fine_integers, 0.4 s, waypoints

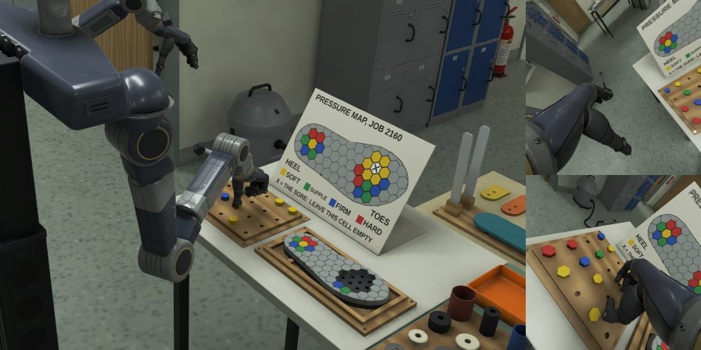R 474 -57 904, 0 0 -100, 92 39 0, 21, tips 17 22 106, 17 72 108, 6 44 74, -10 40 66, -21 39 60. L 473 251 1170, 0 0 -100, -100 0 0, 96, tips 15 12 123, 21 -106 124, 4 -106 125, -13 -107 122, -28 -104 102. Base. Camera -508 -1211 1846, 58 65 -49, 76 -64 6
47415,-5663,90414,-17326,-26182,47,2125,1679,2155,10627,1685,7182,10808,641,4378,7425,-969,3998,6588,-2133,3867,5984,47285,25094,117020,22202,-22190,-16,9600,1506,1199,12309,2109,-10567,12423,400,-10621,12530,-1253,-10690,12154,-2814,-10438,10222,0,0,0

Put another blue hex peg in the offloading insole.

48318,1712,88967,-17562,-26068,11,2142,1676,2162,10625,1688,7188,10803,642,4379,7436,-977,4012,6525,-2113,3862,5988,47287,25090,117025,22208,-22199,-11,9600,1506,1199,12309,2109,-10566,12423,400,-10620,12530,-1253,-10690,12154,-2814,-10437,10222,3,-9,2
